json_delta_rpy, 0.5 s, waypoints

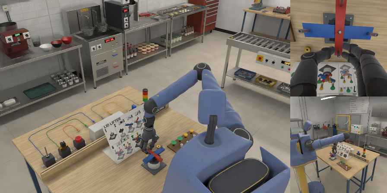R 584 -24 118, -3 4 -100, -20 98 5, 18, tips 0 -21 176, 15 19 178, -15 19 178. Base. Camera -509 672 1372, 72 -44 -53, -53 -85 -1

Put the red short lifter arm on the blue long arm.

{"arm": {"position": {"x": -0.1, "y": 0.0, "z": 8.6}, "rotation": {"roll": 0.0, "pitch": 0.1, "yaw": 0.0}, "grip": 0.18, "thumb": {"thumb_x": 0.0, "thumb_y": -5.8, "thumb_z": 0.5}, "index": {"index_x": 0.0, "index_y": 6.6, "index_z": 0.3}, "middle": {"middle_x": 0.0, "middle_y": 5.5, "middle_z": 0.3}}}
